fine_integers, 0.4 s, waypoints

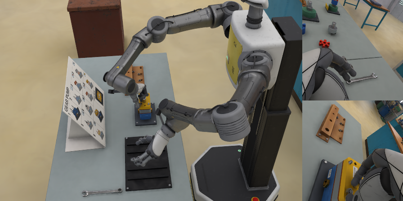R 569 39 117, -20 6 -98, -33 -94 1, 7, tips 17 34 123, 18 68 124, 7 47 77, -11 43 68. L 597 383 157, 76 -27 -59, -18 -96 21, 68, tips 12 -9 134, 26 -93 135, 7 -93 135, -11 -44 71. Base. Camera 555 1336 1279, -2 -75 -66, -100 6 -3
56852,3939,11662,-30582,5231,3297,747,1685,3363,12253,1825,6799,12367,718,4660,7665,-1053,4338,6824,59661,38276,15701,25786,-1087,12585,6769,1173,-868,13387,2575,-9252,13546,727,-9263,13508,-1072,-4362,7124,0,0,0

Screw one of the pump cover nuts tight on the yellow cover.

56787,3848,11659,-31370,254,3366,568,1664,3438,12253,1821,6673,12370,619,4661,8030,-1054,4339,7170,59658,38281,15706,25785,-1088,12590,6795,1147,-825,13385,2573,-9265,13547,723,-9335,13513,-1075,-4319,7063,5,3,0
